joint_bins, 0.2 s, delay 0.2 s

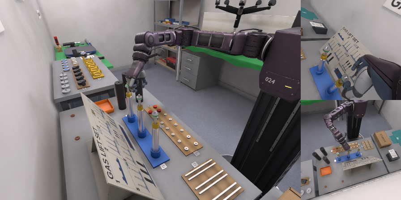R joints 94 59 -89 81 102 -60 -4, 575 -268 256, -8 13 -99, 90 43 -1, 20, tips 14 16 90, 14 62 92, 5 37 62, -8 34 54, -18 34 49. Torso joints 650. Base. Camera 775 243 561, -37 -76 -54, -89 45 -2

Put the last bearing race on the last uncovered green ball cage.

132 151 117 169 105 136 159 55 128 127 128 128 129 128 128 128 128 128 128 128 128 128 128 127 128 128 128
